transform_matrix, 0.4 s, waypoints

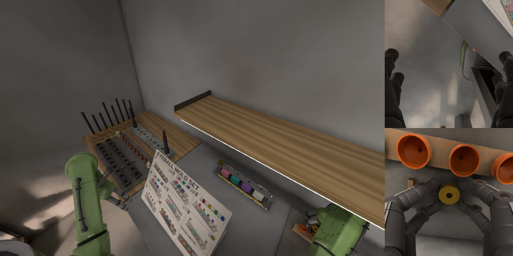R 376 -527 28, 0 0 -100, 46 89 0, 23, tips 19 -19 147, 18 20 147, -18 19 147, -18 -20 147. L 370 379 137, 0 0 -100, 0 -100 0, 126, tips 18 74 147, 18 -74 147, -18 -74 147, -18 74 147. Base. Camera 120 5 743, 80 6 -59, 7 -100 0
right matrix: -0.886 0.463 -0.004 0.376 0.463 0.886 0.004 -0.527 0.005 0.001 -1.000 0.028; gripper: 0.023; thumb: 0.019 -0.019 0.147; index: 0.018 0.020 0.147; middle: -0.018 0.019 0.147; ring: -0.018 -0.020 0.147
left matrix: 1.000 0.000 0.000 0.370 0.000 -1.000 0.000 0.379 0.000 0.000 -1.000 0.137; gripper: 0.126; thumb: 0.018 0.074 0.147; index: 0.018 -0.074 0.147; middle: -0.018 -0.074 0.147; ring: -0.018 0.074 0.147
base: 0.000 0.000 0.000

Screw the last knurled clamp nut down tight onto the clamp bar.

right matrix: -0.886 0.463 -0.002 0.376 0.463 0.886 0.001 -0.527 0.002 0.001 -1.000 0.024; gripper: 0.016; thumb: 0.019 -0.014 0.147; index: 0.018 0.016 0.147; middle: -0.018 0.015 0.147; ring: -0.018 -0.016 0.147
left matrix: 1.000 0.000 -0.001 0.369 0.000 -1.000 0.000 0.379 -0.001 0.000 -1.000 0.137
